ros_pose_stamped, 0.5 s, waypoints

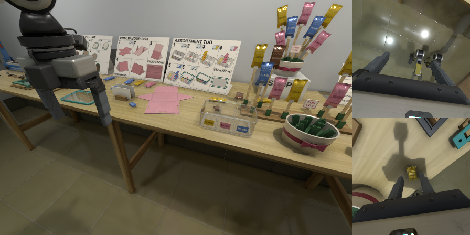R 509 -502 39, 0 0 -100, -66 -75 0, 41. L 341 272 177, 0 0 -100, 0 -100 0, 110. Base. Camera 127 18 344, 82 17 -54, 21 -98 0
right_pose: {position: {x: 0.5091, y: -0.5023, z: 0.0390}, orientation: {x: 0.935, y: -0.355, z: 0.000, w: 0.001}}
right_gripper: {position: 0.0411}
left_pose: {position: {x: 0.3412, y: 0.2719, z: 0.1773}, orientation: {x: -1.000, y: -0.001, z: 0.000, w: 0.000}}
left_gripper: {position: 0.1100}
base: {forward: 0.0000, left: 0.0000, turn_left: 0.000}

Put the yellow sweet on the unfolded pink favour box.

right_pose: {position: {x: 0.5089, y: -0.5043, z: 0.0118}, orientation: {x: 0.935, y: -0.355, z: 0.000, w: 0.002}}
